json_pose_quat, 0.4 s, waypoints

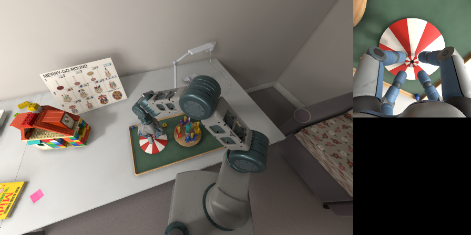R 356 368 815, 0 0 -100, -26 97 0, 40, tips 0 -30 157, 29 0 157, 0 29 157, -29 0 157. Base. Head 8 55. Camera 11 174 1526, 57 8 -82, 14 -99 0
{"arm": {"position": [0.356, 0.368, 0.815], "rotation": [0.001, -0.130, 0.992, 0.001], "gripper": 0.040, "thumb": [0.000, -0.030, 0.157], "index": [0.029, 0.000, 0.157], "middle": [0.000, 0.029, 0.157], "ring": [-0.029, 0.000, 0.157]}, "base": [0.000, 0.000, 0.000], "head": [0.140, 0.960]}

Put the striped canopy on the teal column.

{"arm": {"position": [0.356, 0.367, 0.808], "rotation": [0.000, -0.130, 0.992, 0.002], "gripper": 0.038, "thumb": [0.000, -0.029, 0.157], "index": [0.028, 0.000, 0.157], "middle": [0.000, 0.028, 0.157]}}
